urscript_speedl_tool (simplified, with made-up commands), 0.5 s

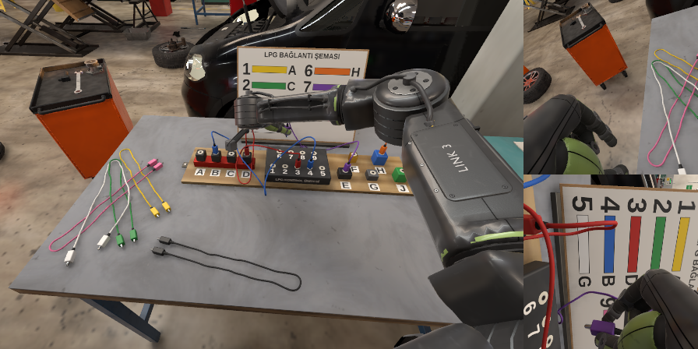R 73 413 600, 72 66 23, -31 0 95, 1, tips 16 36 125, 17 59 126, 7 45 62, -10 43 56, -22 42 51. L -518 339 245, 15 99 8, 47 0 -88, 12, tips 15 -28 124, 15 -66 126, 6 -43 74, -10 -40 66, -21 -39 60. Base. Head -18 45. Camera 1376, 0 71 70, 100 0 0

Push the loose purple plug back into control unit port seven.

right: speedl(in_tool([0.052, 0.001, 0.093, 0.02, 0.00, -0.01]), a=5)
right: rq_move(255)
right: set_thumb([0.000, 0.000, 0.000])
right: set_index([0.000, 0.000, 0.000])
right: set_middle([0.000, 0.000, 0.000])
right: set_ring([0.000, 0.000, 0.000])
right: set_little([0.000, 0.000, 0.000])
left: speedl(in_tool([0.000, 0.000, 0.000, 0.00, 0.00, 0.00]), a=5)
left: rq_move(224)
left: set_thumb([0.000, 0.000, 0.000])
left: set_index([0.000, 0.000, 0.000])
left: set_middle([0.000, 0.000, 0.000])
left: set_ring([0.000, 0.000, 0.000])
left: set_little([0.000, 0.000, 0.000])
set_base([0.000, 0.000, 0.000])
set_head([0.00, 0.00])
